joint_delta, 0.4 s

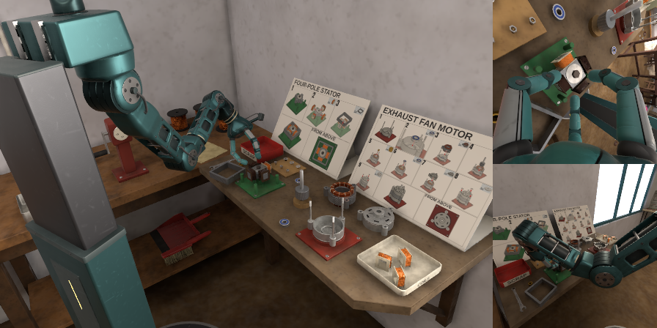R joints -11 29 88 -31 -94 162, 530 -55 105, -24 -60 -76, -95 -2 32, 51, tips 0 -34 152, 29 17 152, -29 17 152. Torso joints 680. Base. Camera -423 -743 732, 70 53 -49, 56 -82 -9

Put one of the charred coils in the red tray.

R500498450485531526501i500500500m500500500
